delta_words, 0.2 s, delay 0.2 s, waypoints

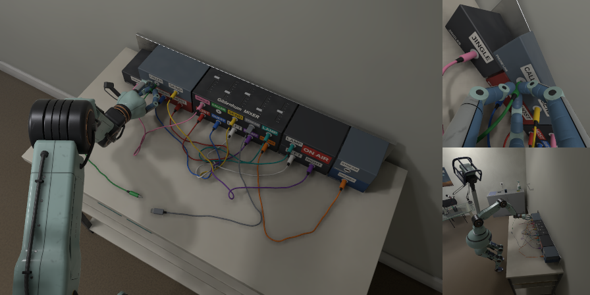R -213 965 798, 42 32 85, 85 -47 -23, 7, tips 0 -10 145, 10 6 145, -10 7 145. Base. Camera 1046, 1 86 52, 100 -2 0

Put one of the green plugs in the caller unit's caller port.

R right 2 away 3 tipaway 0 open 6t500519488i474487479m525485481 B500500500
